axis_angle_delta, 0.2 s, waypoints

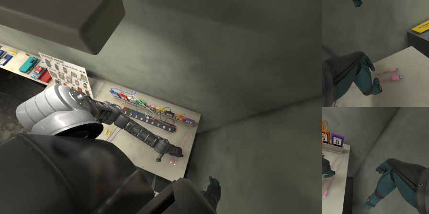R 251 -266 257, -1 0 -100, 100 0 -1, 96, tips 15 -12 123, 21 106 124, 4 106 125, -13 107 122. L 236 -72 64, -5 -10 -99, -65 76 -5, 14, tips 18 -27 106, 17 -68 108, 6 -43 75, -10 -40 66. Base. Camera 191 42 971, 19 25 -95, 80 -59 0

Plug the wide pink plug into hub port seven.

right position: 0.0 0.0 0.0
left position: -0.8 -1.2 -2.4; rotation: -0.49 0.87 0.11 6.3; gripper: 1.4; thumb: 0.0 0.0 0.0; index: 0.0 0.0 0.0; middle: 0.0 0.0 0.0; ring: 0.0 0.0 0.0
base: 0.0 0.0 0.0
